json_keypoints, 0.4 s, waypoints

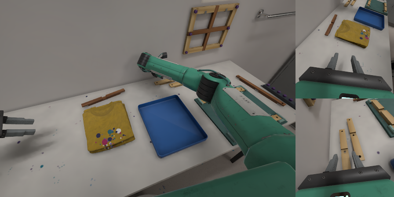R 782 -301 51, 11 -74 -66, -99 -14 0, 46. L 487 347 142, 27 -68 -68, -93 -37 1, 43. Base. Camera 133 -16 572, 67 -16 -72, -22 -97 0
{"right": {"points": [769.0, -211.3, 130.6, 814.6, -295.8, 51.3, 749.0, -305.2, 51.3]}, "left": {"points": [455.2, 429.1, 223.5, 458.2, 335.3, 142.4, 516.5, 358.6, 141.9]}, "base": [0.0, 0.0, 0.000]}

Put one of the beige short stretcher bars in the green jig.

{"right": {"points": [771.6, -212.4, 96.9, 817.0, -297.7, 18.5, 751.5, -307.0, 18.7]}, "left": {"points": [455.4, 429.2, 223.5, 458.5, 335.4, 142.4, 516.8, 358.7, 141.9]}, "base": [0.1, 0.0, 0.000]}
